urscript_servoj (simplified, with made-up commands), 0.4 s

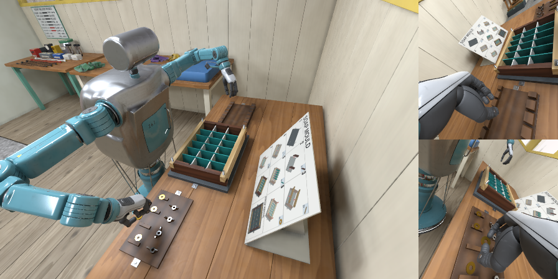R joints 111 106 -103 115 119 -69 -65, 349 -418 67, 0 -1 -100, 38 93 0, 7, tips 18 30 106, 18 62 108, 6 43 67. L joints 119 92 -91 127 99 -66 1, 425 335 170, 0 0 -100, -82 57 0, 18, tips 15 -30 124, 21 -63 126, 4 -63 125. Torso joints 214. Base. Camera 726 -631 660, -33 71 -63, 93 37 -7
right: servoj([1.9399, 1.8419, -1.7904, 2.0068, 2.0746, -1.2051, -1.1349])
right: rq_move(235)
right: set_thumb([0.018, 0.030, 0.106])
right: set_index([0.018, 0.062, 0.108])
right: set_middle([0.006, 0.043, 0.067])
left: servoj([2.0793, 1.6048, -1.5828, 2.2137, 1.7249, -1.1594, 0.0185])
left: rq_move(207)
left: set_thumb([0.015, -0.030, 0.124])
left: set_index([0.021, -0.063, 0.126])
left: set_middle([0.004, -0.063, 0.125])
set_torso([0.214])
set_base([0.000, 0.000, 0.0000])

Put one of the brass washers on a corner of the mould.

right: servoj([1.9435, 1.7062, -1.6724, 2.1268, 2.0545, -1.1838, -0.8733])
right: rq_move(255)
right: set_thumb([0.018, 0.032, 0.105])
right: set_index([0.019, 0.057, 0.106])
right: set_middle([0.006, 0.044, 0.065])
left: servoj([2.0791, 1.6039, -1.5829, 2.2128, 1.7248, -1.1593, 0.0184])
left: rq_move(206)
left: set_index([0.021, -0.064, 0.126])
